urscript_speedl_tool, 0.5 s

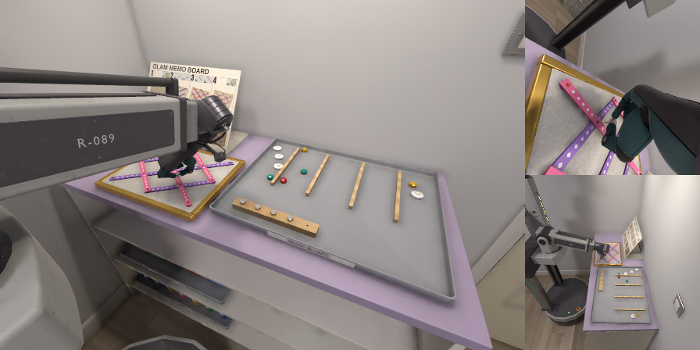R -248 403 559, -20 90 38, -89 0 -46, 0, tips 17 35 104, 19 59 104, 6 34 79, -8 29 71, -17 31 63. Base. Camera 458, -1 58 81, 100 1 0

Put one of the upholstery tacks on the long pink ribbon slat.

speedl(in_tool([0.009, -0.002, 0.003, 0.00, 0.00, 0.00]), a=5)
rq_move(254)
set_thumb([0.000, 0.000, 0.000])
set_index([0.000, 0.000, 0.000])
set_middle([0.000, 0.000, 0.000])
set_ring([0.000, 0.000, 0.000])
set_little([0.000, 0.000, 0.000])
set_base([0.000, 0.000, 0.000])
